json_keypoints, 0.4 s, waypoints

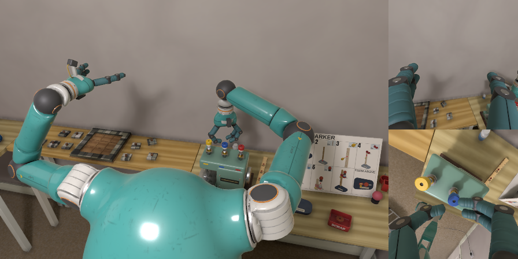R 533 -64 241, 0 0 -100, 50 -87 0, 24, tips 0 -22 130, 12 16 131, -12 22 131. L 416 341 567, 98 -17 -7, -17 -99 -2, 126, tips 0 75 145, 12 -74 147, -12 -74 147. Base. Camera -401 -199 985, 78 22 -59, 24 -97 -4
{"right": {"points": [533.1, -63.1, 361.3, 522.4, -44.6, 241.2, 544.2, -82.7, 241.5], "thumb": [0.0, -22.0, 129.6], "index": [11.5, 16.0, 130.7], "middle": [-11.5, 22.0, 131.4]}, "left": {"points": [298.0, 361.3, 575.6, 403.5, 269.1, 566.0, 428.4, 413.1, 568.5], "thumb": [0.0, 75.2, 145.4], "index": [11.5, -74.1, 146.5], "middle": [-11.5, -74.1, 146.5]}, "base": [0.0, 0.0, 0.000]}

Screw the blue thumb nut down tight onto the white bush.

{"right": {"points": [448.2, -68.0, 397.6, 449.4, -24.2, 279.0, 488.9, -93.3, 280.6], "thumb": [0.0, -38.6, 137.7], "index": [11.5, 38.2, 138.7], "middle": [-11.5, 38.8, 138.9]}, "left": {"points": [297.9, 361.9, 575.2, 403.5, 269.7, 565.7, 428.3, 413.7, 568.0]}, "base": [0.2, 0.1, 0.000]}
